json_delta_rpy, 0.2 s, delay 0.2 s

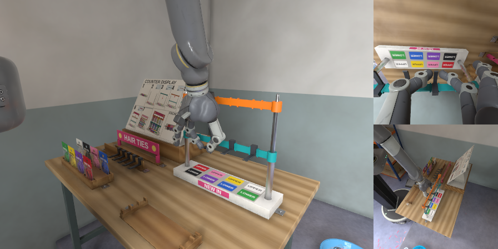R 564 -233 150, 30 -6 -95, 44 89 8, 13, tips 0 -19 176, 30 95 176, 0 17 178, -30 94 177. Base. Camera -41 -343 375, 93 26 -25, 26 -96 -1

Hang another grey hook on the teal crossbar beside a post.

{"arm": {"position": {"x": -1.3, "y": 0.6, "z": 11.8}, "grip": 0.10, "index": {"index_x": 0.0, "index_y": 6.6, "index_z": -5.8}, "ring": {"ring_x": 0.0, "ring_y": 6.7, "ring_z": -5.7}}}
